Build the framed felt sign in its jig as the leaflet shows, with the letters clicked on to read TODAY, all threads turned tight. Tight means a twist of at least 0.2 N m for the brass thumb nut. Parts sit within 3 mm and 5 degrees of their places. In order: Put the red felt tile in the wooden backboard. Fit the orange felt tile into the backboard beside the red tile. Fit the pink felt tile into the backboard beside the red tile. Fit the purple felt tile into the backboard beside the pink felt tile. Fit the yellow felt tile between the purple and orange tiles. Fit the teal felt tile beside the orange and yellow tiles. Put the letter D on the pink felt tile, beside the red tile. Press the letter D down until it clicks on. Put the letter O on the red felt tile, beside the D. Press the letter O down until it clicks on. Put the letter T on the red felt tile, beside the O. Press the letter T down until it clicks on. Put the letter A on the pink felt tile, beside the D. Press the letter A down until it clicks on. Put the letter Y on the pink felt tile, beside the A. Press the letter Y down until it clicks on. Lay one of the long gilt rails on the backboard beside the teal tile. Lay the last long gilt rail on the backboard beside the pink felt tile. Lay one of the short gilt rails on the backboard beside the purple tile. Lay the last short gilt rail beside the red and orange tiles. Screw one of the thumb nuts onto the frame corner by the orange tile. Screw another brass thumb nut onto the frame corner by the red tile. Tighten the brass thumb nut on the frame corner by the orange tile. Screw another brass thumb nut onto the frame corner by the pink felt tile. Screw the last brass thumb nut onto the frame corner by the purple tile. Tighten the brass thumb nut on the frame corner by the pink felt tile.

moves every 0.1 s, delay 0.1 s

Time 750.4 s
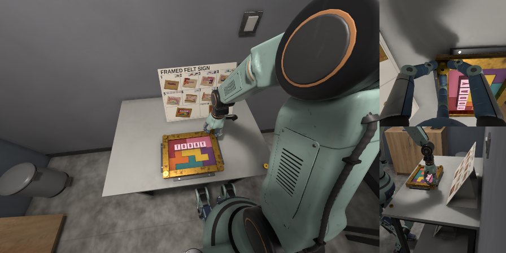C557 R533648339500600500440500420023t500481647i517509647m483510647e545515289

R500500500500557500500t500510496i489495494m511493494
R500500500500559500500i490495495
R500500500500560501500m510493495
R500500500499560501500t500508496
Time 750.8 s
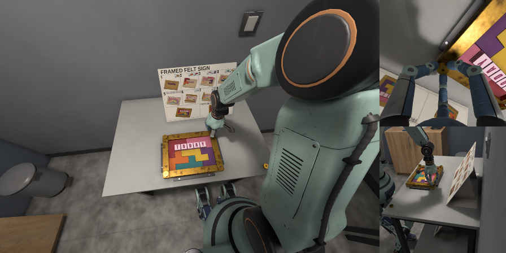C557 R533649339500600500401500484021t500482647i516509646m484510646e545515289

R500500500499559501500
R500500500500560500500
R500500500500559500500
R500500500500558501500
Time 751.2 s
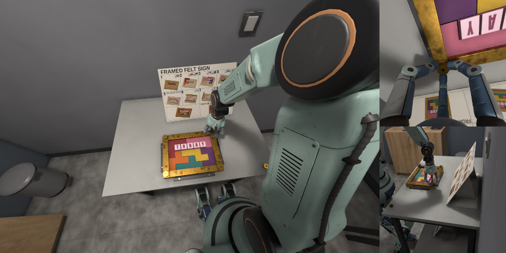C557 R533649339500600500427500568021t500482646i516509646m485510646e545516289

R500500500500559501500
R500500500500560501500
R500500500499558501500
R500500500499559500500
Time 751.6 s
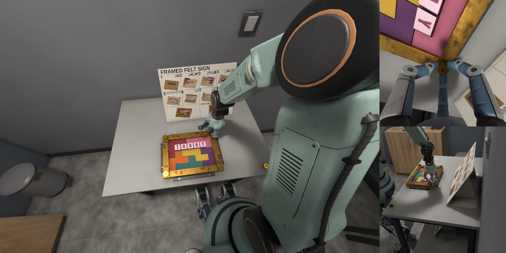C557 R533649339500600500508500600021t500482646i516509646m485510646e545516289

R500500500500558500500
R500500500500559500500
R501500500500559501500
R501500500500558501500
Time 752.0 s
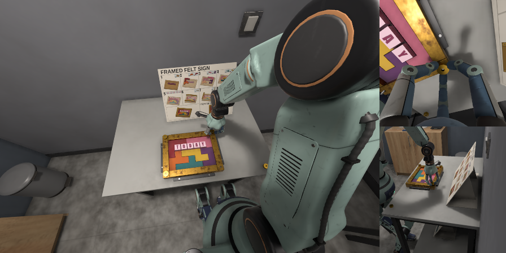C557 R533649339500600500582500557021t500482646i516508646m485510646e545516289

R500500500500559500500
R500500500500558500500
R500500500500559500500
R500500500500559500500
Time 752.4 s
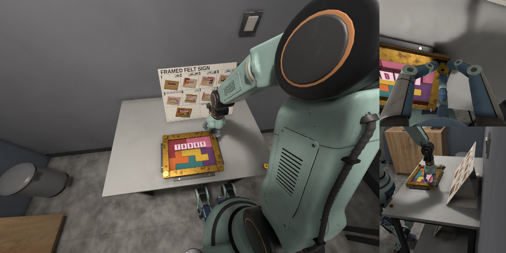C557 R533649339500600500596500472021t500482646i516508646m485510646e545516289

R500500500500559501500
R501500500500556501500
R501500500500534500500i490496495m508492495
hold
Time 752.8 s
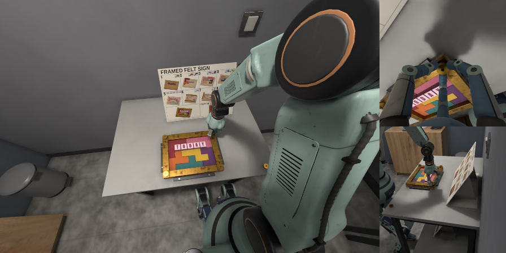C557 R533649339500600500544500410021t500482646i516508646m485510646e545516289

hold
Ri492496496m510493495
R500499500500499500500t500507497i494497497m508495496
R500499500500495500500t500502499i498499499m503498499
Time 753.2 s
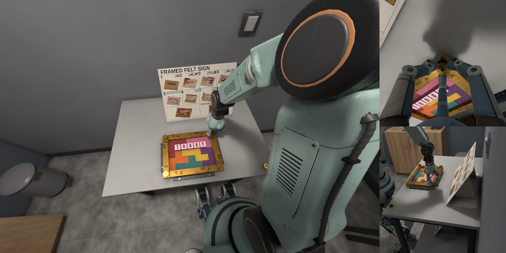C557 R533649339500600500540500409021t500482646i516509646m484509646e545516289

R500500500500490500500t500499500i501500500m499500500
R500500500500487500500t500497500i503501500m497502500
R501499500500485500500t500497500
R501499500500474500500i502501500
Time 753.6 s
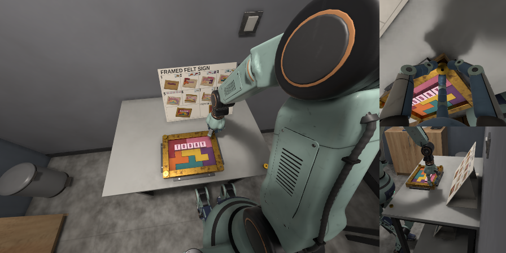C557 R533649339500600500554500416025t500479646i518510646m482510646e545516289

R500499499500461499500m499501500
R500500500500452499500t500499500
R500500500500444500500i501501500m499501500
R500500500500442500500t500499500
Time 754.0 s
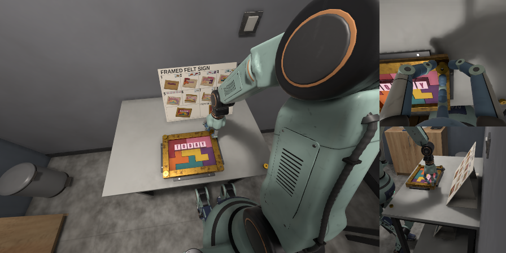C557 R534649339500600500593500463029t500477646i519511646m480511646e545515289

R500500500500440500500
R500500500500440500500
R500500500501441500500
R500500500501442500500
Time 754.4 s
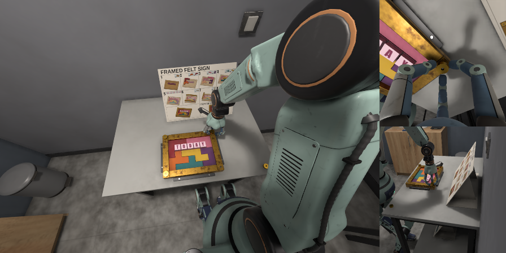C557 R534648339500600500587500550030t500477646i520511646m480512646e545515289

R500500500500441499500
R500500500500441499500
R500500500500441500500
R500500500500441500500
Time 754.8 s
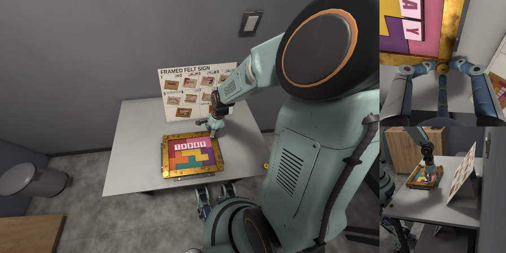C557 R534649339500600500515500599031t500477646i520511646m480512646e545515289

R500500500500442499500
R500500500500441499500
R500500500500440500500
R500500500500442500500
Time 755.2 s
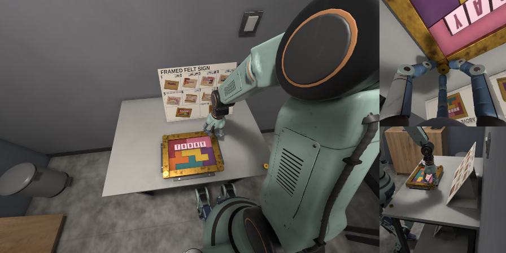C557 R534648339500600500424500566031t500477646i520511646m480512646e545515289

R500500500500441499500
R500500500501440499500
R500500500500441500500
R500500500500442500500
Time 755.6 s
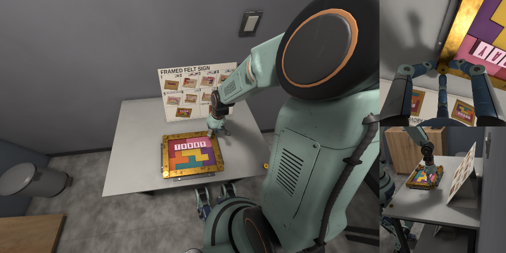C557 R534649339500600500400500492031t500477646i520511646m480512646e545515289

R500500500500441500500
R500500500501441499500
R500500500501441499500
R500501500500441500500
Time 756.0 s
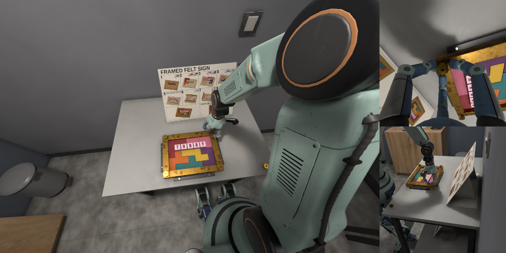C557 R534649339500600500443500418031t500477646i520511646m480512646e545515289

R500501500500445500500
R500500500500467500500
R500500500500488500500
R500500500500498500500
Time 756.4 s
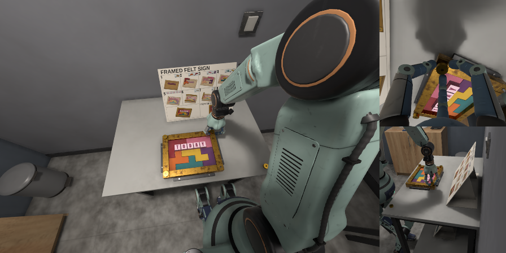C557 R533649339500600500503500400031t500477646i520511646m480512646e545516289

hold
R500500500500501500500t500505500i497498500m504498500
R500500500500506500500
R500500500500511500500t500505500
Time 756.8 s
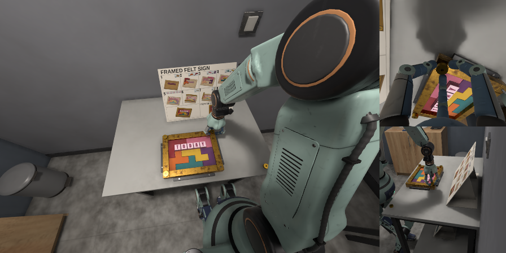C557 R533649339500600500500500400025t500480647i518510646m482510646e545516289

R500500500500513500500t500499500i497498501m504498500
R500500500500515500500i497498501m499500500
R500500500500526500500i496498501m499500500
R500500500500538500500t500504499i497499499m503497499
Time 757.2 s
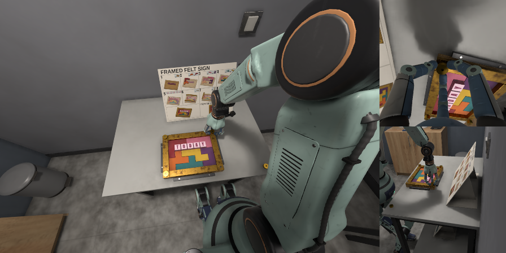C557 R533649339500600500479500402024t500479647i516508647m483511647e545516289

R500500500500547500500t500508498i493497496m508494497
R500500501500552500500t500510496i489495493m512492494
R500500500500554500500m512492494
R500500500500554501500
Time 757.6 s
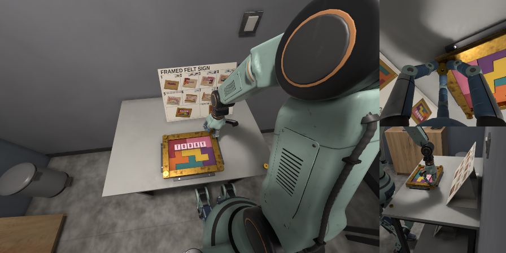C557 R533649339500600500414500450021t500482646i515508646m484511647e545516289

R500500500500554501500
R501500500499555500500
R501500500499555500500
R500500500500555501500
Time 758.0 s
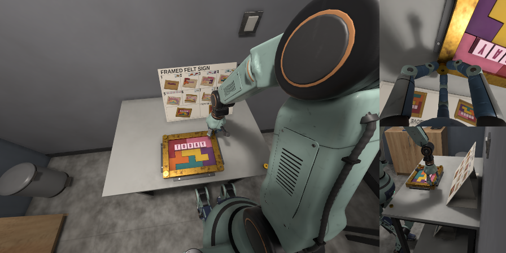C557 R534649339500600500402500520021t500482646i516508646m485512647e545516289

R500499500500554501500
R501499500500554500500
R501500500500555500500
R500500500500555501500
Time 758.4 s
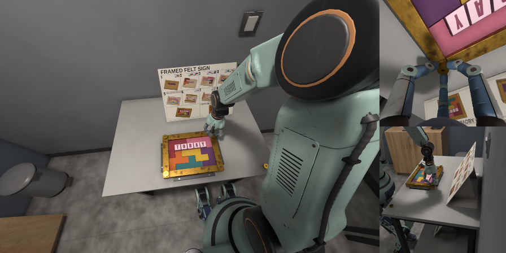C557 R534649339500600500448500585021t500482646i517508646m485511646e545516289

R501499500500554501500i488496494m509490494
R501499500499556501500
R500500500499554501500
R500500500500553500500i488497495
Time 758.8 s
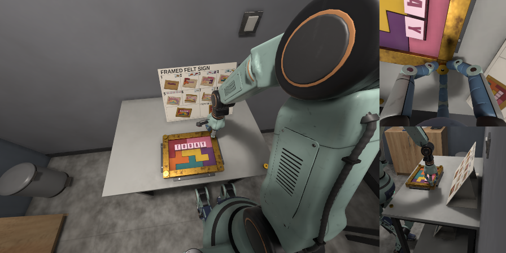C557 R534649339500600500528500596020t500482646i516507646m485511646e545516289

R500499500500554500500
R500499500500555500500
R500500500500554500500
R500500500500555501500
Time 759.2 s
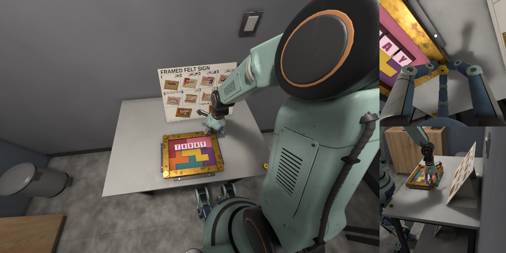C557 R534649339500600500590500544021t500482646i516508646m485510646e545516289

R500499500500554501500
R500499500500555500500
R500500500500555500500
R500500500500554500500i489496495m511492494
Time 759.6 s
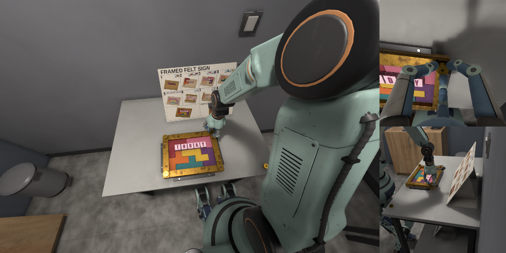C557 R534649339500600500593500464021t500482646i516508646m484510646e545516289

R499499500500555500500
R499499500500551500500
R500499500500531500500
R500499500500511500500
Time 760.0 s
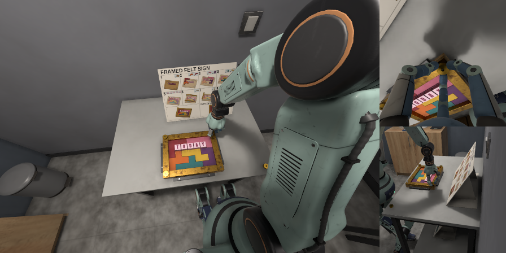C557 R534649339500600500543500410021t500482646i516508646m485511646e545516289

Rt501507497i491498496m509492495
Rt501505498i493499497m507493496
Rt501505498
Rt501505498
R500500500500497500500t500503499i496499499m504497498
R500500500500492500500t500501500i499500500m501500500
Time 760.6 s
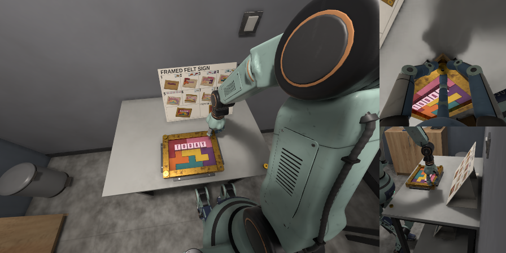C557 R534649339500600500539500408021t500482646i516508646m485511646e545516289

R500499500500488500500t500498500i502501500m498501500
R500499499500487500500t500496500i503502500m497502500
R500500499500480500500
R500500500500468500500
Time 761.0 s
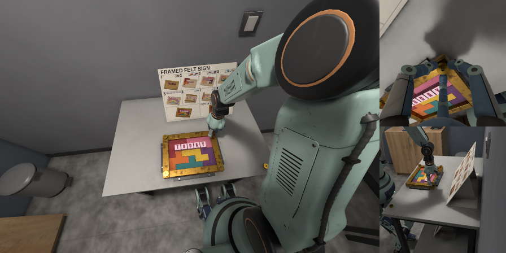C557 R534649339500600500553500415026t500479646i518510647m482512647e545516289

R500499500500459500500i501501500m499500500
R500499500500454500500i501501500m499499500
R500500500500453500500
R500501500500452500500t500499500
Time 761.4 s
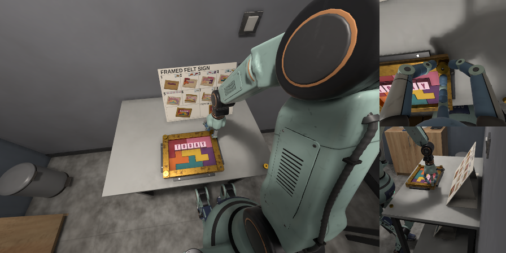C557 R534649339500600500591500458030t500477646i520511647m481513647e545515289

R500501500501453500500
R500501500501453500500
R500500500500464499500
R500500500500482499500
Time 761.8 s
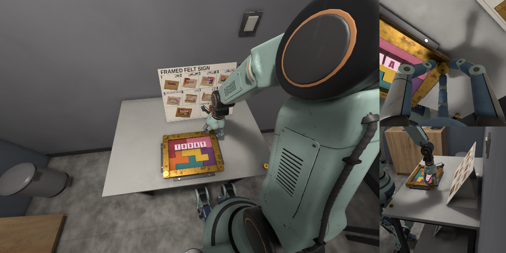C557 R533649339500600500596500529031t500477646i520511647m480512647e545516289

hold
hold
R500500500500506501500t500505500i495497500m504497500
R500500500500511501500
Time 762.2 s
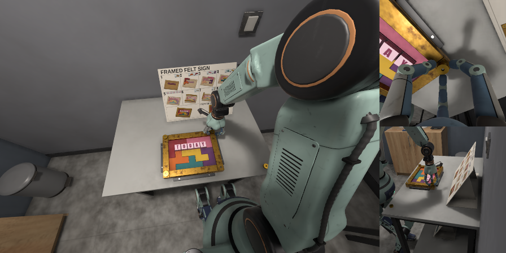C557 R534649339500600500590500544031t500476646i520511647m480512647e545516289

R501500500500513500500t500505500i495497500m504497500
R500500500500515500500t500505500i499500500m505497500
R500500500499526500500t500503499i495498498m504498498
R500500500499537500500t500506497i490496495m508495495
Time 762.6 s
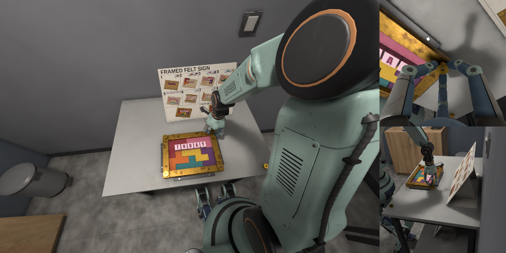C557 R534649339500600500598500521023t500481647i518509648m484510648e545516289

R500500501500542500500t500507496i487494494m509493494
R500500500500542500500t500508496i487494494m510493495
R500500500500543500500
R500500500500543500500
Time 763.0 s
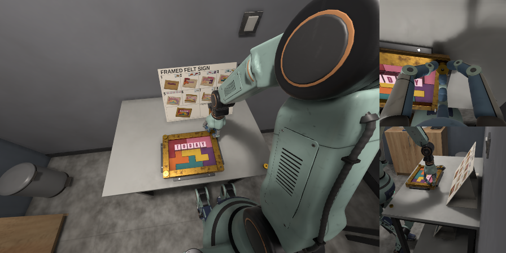C557 R534649339500600500594500466021t500482646i516509647m484509646e545516289

R500500500500543500500i489494494
R500500500500540500500
R500500500500525500500
R500500500500509500500
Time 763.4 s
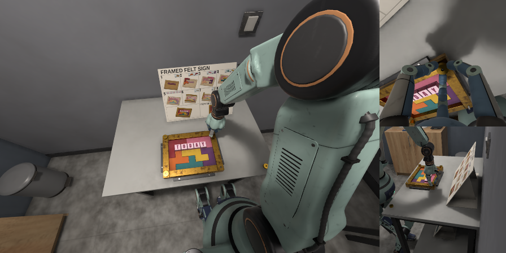C557 R534649339500600500556500417021t500482646i516508646m484509647e545516289

Rt500507497i491496496m509495495
Rt500505498i492497497m507496497
Rt500504498i494497497m505497497
Rt500501499i498499499m502499499
R500499500t500499500i501500500m499500500
Rt500497500i503501500m498501500
Rt500495500i504502500m496502500
Rt500494500i505503500m495503500
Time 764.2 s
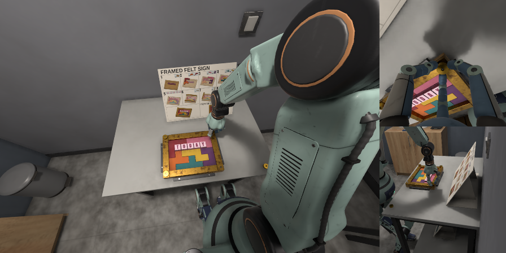C557 R534649339500600500549500413026t500479646i518510647m482510647e545516289

Rt500497500
Ri502502500
hold
R500497500
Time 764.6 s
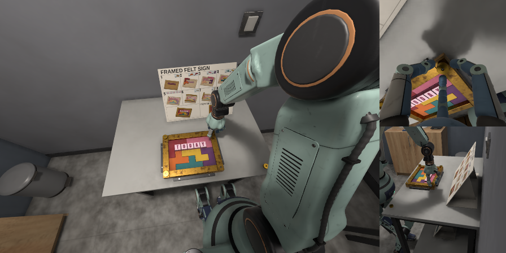C557 R534649339500600500549500413035t500475646i522512647m478513647e545516289

R500494500
R500490500
R500487500
R500486500
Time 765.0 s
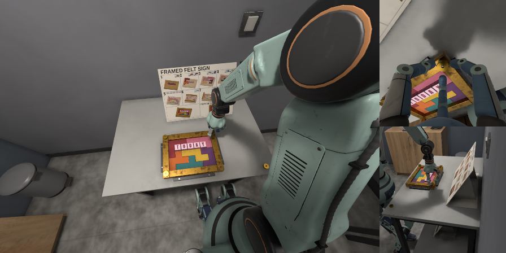C557 R534645339500600500549500413035t500475646i522513647m478513647e545514287

R500488500
R500493500
hold
hold
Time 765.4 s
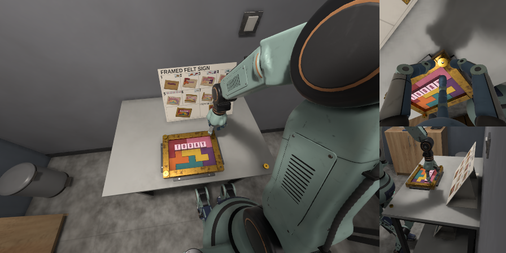C557 R534641339500600500549500413035t500475646i522513647m478513647e546512284

hold
B495500500
B484500499
B468501498
B455502497
